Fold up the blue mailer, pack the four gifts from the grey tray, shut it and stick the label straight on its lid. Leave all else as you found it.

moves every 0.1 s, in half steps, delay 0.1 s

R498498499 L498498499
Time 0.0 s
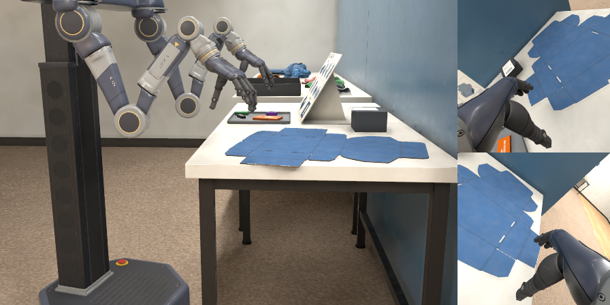C512 R499537599500600500595500468096t515488623i521606624m504606625r487607622l472604602e427547604 L517533699500600500405500532096t515512623i521394624m504394625r487393622l472396602e458548706

B496503498
B485511495
B472520490
B464526487
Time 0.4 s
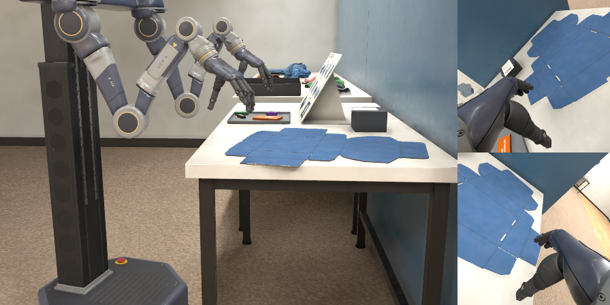C512 R494538602499600501594501467096t515488623i521606624m504606625r487607622l472604602e422547609 L514533702499600501406499533096t515512623i521394624m504394625r487393622l472396602e454548711

R492494511 L492498511 B462528486
B466524488
B477516491
B491507496
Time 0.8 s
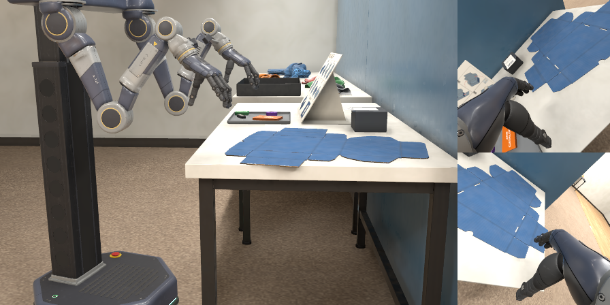C512 R480536616500600499593500464096t515488623i521606624m504606625r487607622l472604602e410547623 L504533714500600499407500536096t515512623i521394624m504394625r487393622l472396602e445548723

hold
hold
hold
hold
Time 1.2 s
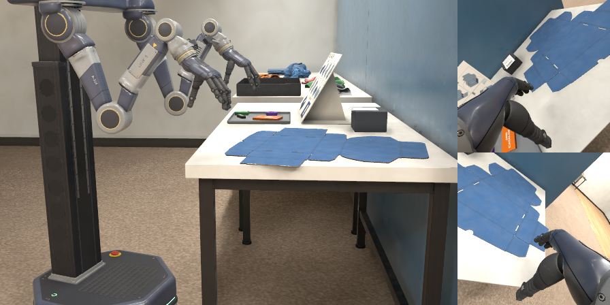C512 R482538614499600500593501463096t515488623i521606624m504606625r487607622l472604602e410547623 L505533712500600500407499537096t515512623i521394624m504394625r487393622l472396602e446548723

hold
hold
hold
hold
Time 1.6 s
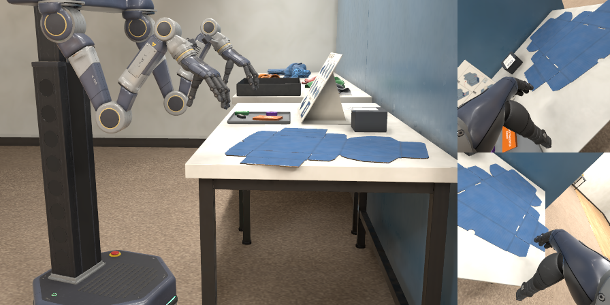C512 R481537614500600500593500464096t515488623i521606624m504606625r487607622l472604602e410547623 L504533713500600500407500537096t515512623i521394624m504394625r487393622l472396602e446548723

hold
R497500501 L497500501
R497510501e500512500 L497510501e500512500
R497528501e500528500 L497528501e502528501
R498540499e500540500 L498540499e500540500
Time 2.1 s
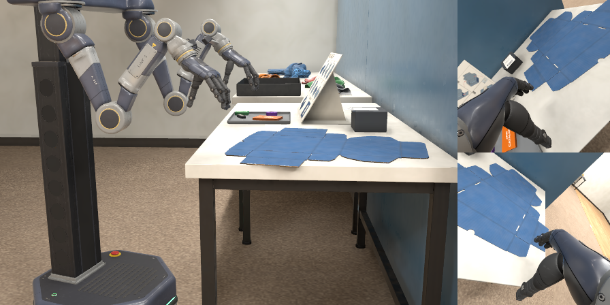C512 R481539614500600500593500463096t515488623i521606624m504606625r487607622l472604602e410550623 L504535713500600500407500537096t515512623i521394624m504394625r487393622l472396602e445551724

R498542499e500542500 L498542499e500542500
R498534499e504536500 L498534499e505536498
R497518501e505522498 L497516501e505522498
hold
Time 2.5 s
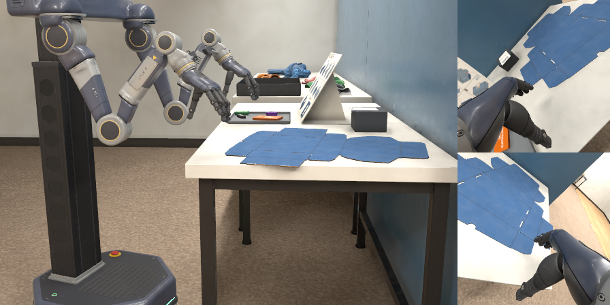C512 R481548614500600500593500463096t515488623i521606624m504606625r487607622l472604602e410558623 L505544713500600500407500537096t515512623i521394624m504394625r487393622l472396602e446559723

R498498499
hold
L498500499
hold
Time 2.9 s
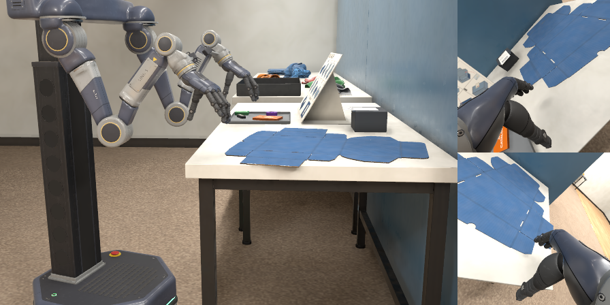C512 R481547614500600500593500463096t515488623i521606624m504606625r487607622l472604602e410557623 L505543713500600500407500537096t515512623i521394624m504394625r487393622l472396602e446559723

Lt509495502i500496498m500499500
Lt540471500i501488494m500489498r500496499l500499499
Lt559440485i504472483m500473493r498485494l497496497
Lt549415465i505464474m500465486r497476489l493488491
Lt507411452i505470476m500470483r496473484l489482485
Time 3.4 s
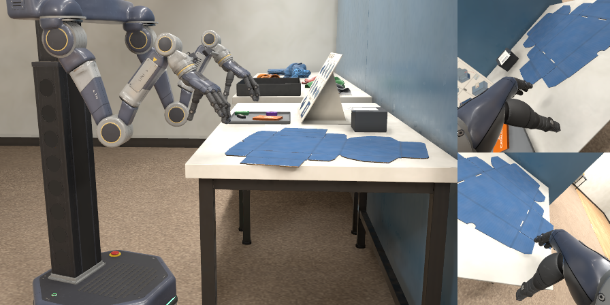C512 R481547614500600500593500463096t515488623i521606624m504606625r487607622l472604602e410557623 L505543713500600500407500537083t565474619i523378616m504375622r487384618l471396602e446559723

Lt483438464i503486486r497482487l491484485
Lm500490491r498490491l494490489
Li500499499r499493493l498497496
Lt494497499m501496496r499494493l499498497
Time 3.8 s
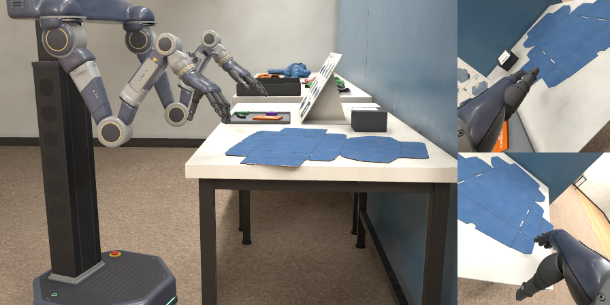C512 R481548614500600500593500463096t515488623i521606624m504606625r487607622l472604602e410557623 L505543713500600500407500537030t560399576i527357598m504350606r483361603l461378587e446559723

Rt509505502i500504498m500501500 Lm501497497
Rt540530500i501512494m500511498r500505499l500501499 Lt498499499i500499499
Rt559560485i504528483m500527493r498515494l497504497 Li500499498m500499499
Rt549585465i505536474m500535486r497524488l493512491
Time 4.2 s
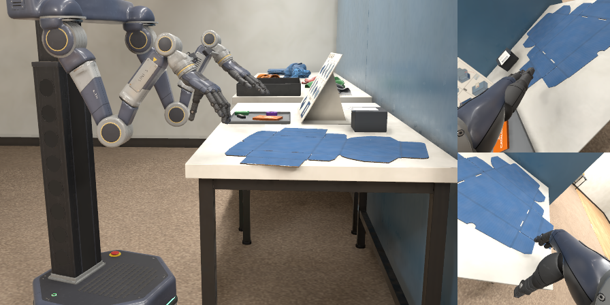C512 R481548614500600500593500463094t539502625i521610622m504613625r487609621l472604602e410557623 L505543713500600500407500537030t555396575i527356597m505347602r482356597l460377585e446559723

Rt507588452i505530476m501530483r496526484l489518485
Rt483562464i503514486l491516485 Li500499498
Rm500510491r498510492l494510488 Li500499498
Rt490509494i500501499m500506494r499509491l498503496 Li500498497
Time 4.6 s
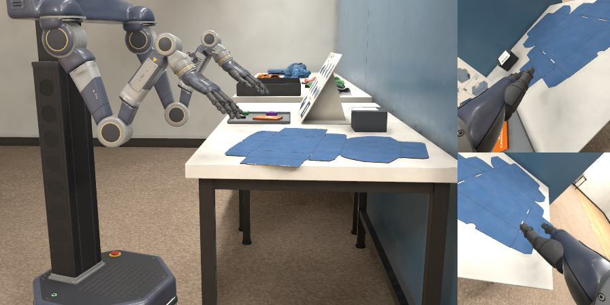C512 R481548614500600500593500463032t564598578i527643598m505647608r483637605l462620589e410557623 L505543713500600500407500537029t556396574i526358599m505347602r482356597l460377585e446559723

Rt494503499i500501499m500505496l499502497 Li500498497
R501498503500498500500m500503497
R511494510501494498500m500501499
R526488520502488496500t499501499i500500499e516490486
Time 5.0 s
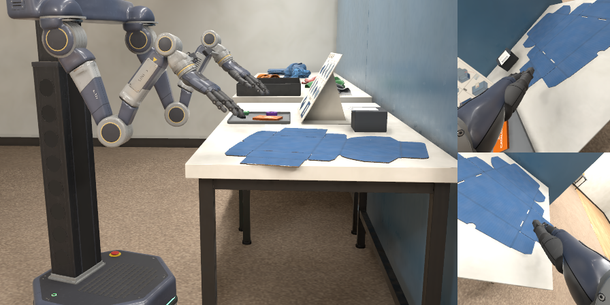C512 R482547615500600500593500464030t556603575i527642599m504653602r483645598l461621588e411557623 L504543713500600500407500537029t556396574i526359600m505347602r482356597l460377585e446559723

R542484528502482496500i500499500e526482473
R552482534500476496500e533476463
R556480540500472496500i500503496e536470453
R557484539501472498500e538464445
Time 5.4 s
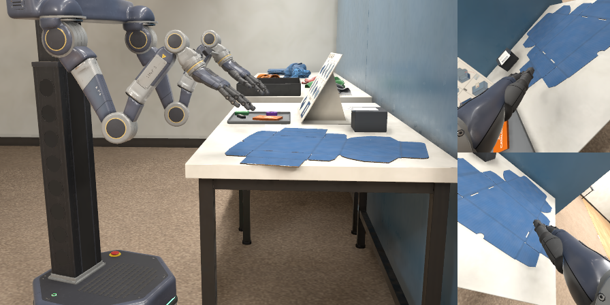C512 R492544622502600501598498479027t555604574i526639603m504653602r483645597l461621588e418552615 L505543713500600500407500537029t556396574i526359600m505347602r482356597l460377585e446559723

R552492530501472503500e535456437
R544502519501476507500e530452430
R535512502500482509500e523448426
R526520484500488513500e516448427
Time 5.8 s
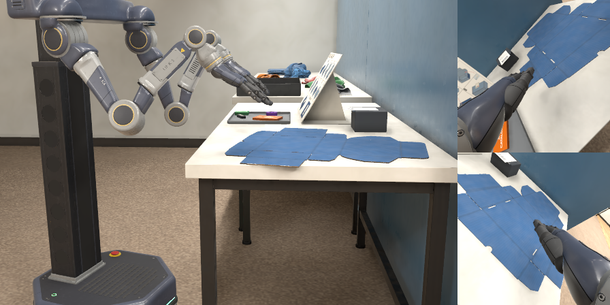C512 R502543627498600500600502498028t555604574i526640601m504653602r483645597l461621588e425541601 L505543713500600500407500537029t556396574i526359600m505347602r482356597l460377585e446559723

R517524471501494516500e508448432
R510526463502498514500e502452440
R505524460501502512500e496460451
R501518464500504509500e496470464
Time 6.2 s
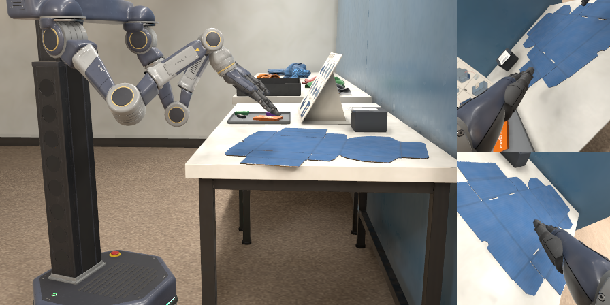C512 R506549621486599500599514502028t555604574i526641601m504653602r483645597l461621588e426531588 L505543713500600500407500537029t556396574i526359600m505347602r482356597l460377585e446559723

R499510477500502504500e498482478
R498504490501502503500e498492490
hold
R498498499
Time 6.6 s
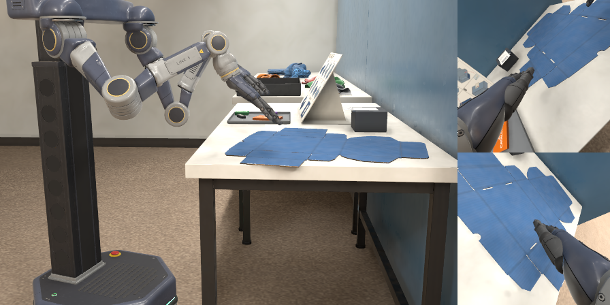C512 R506551617482598500598518500028t555604574i526641601m504653602r483645597l461621588e425528585 L504543713500600500407500537029t556396574i526359600m505347602r482356597l460377585e446559723

Ri500499500
Ri501503496
hold
hold
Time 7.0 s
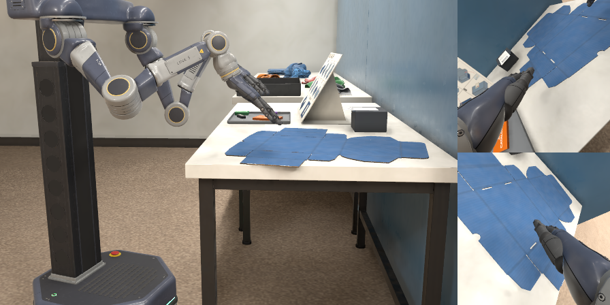C512 R506551616482598500598518500028t555604574i527640601m504653602r483645597l461621588e425529585 L505543713500600500407500537029t556396574i526359600m505347602r482356597l460377585e446559723

R497498501
Ri500503496
R497498501
Ri500499500
Ri500503496
hold
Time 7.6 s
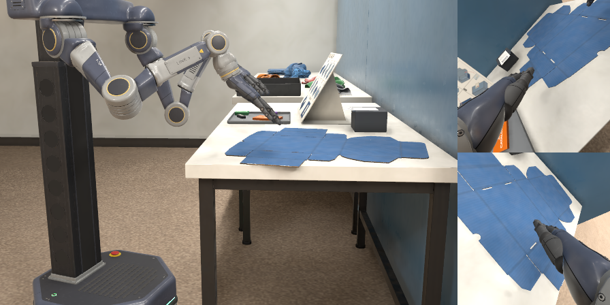C512 R506551617482598500598518500027t555604574i526639603m504653602r483645597l461621588e425529585 L505543713500600500407500537029t556396574i526359600m505347602r482356597l460377585e446559723

L503496495500502500500
L511492483499506497500
Ri500499500 L519486467497510496500e516492508
Ri500503496 L528482451496514495500e526488516
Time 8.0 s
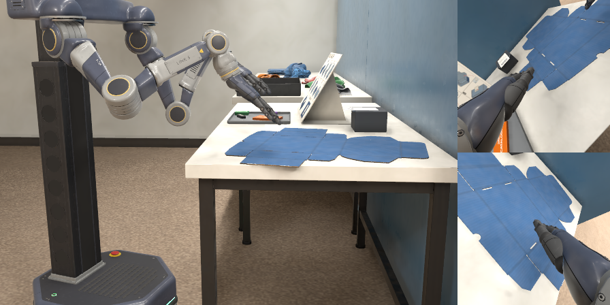C512 R506551617482598500598518500028t555604574i526640601m504653602r483645597l461621587e425528585 L507542709501600499409501540029t556396574i526359600m505347602r482356597l460377585e448558724

L534478439497516494500e535482516
L536476426497520494500e539478516
L536476417496522495500e544472519
Ri500499500 L533482416496520498500e549466523
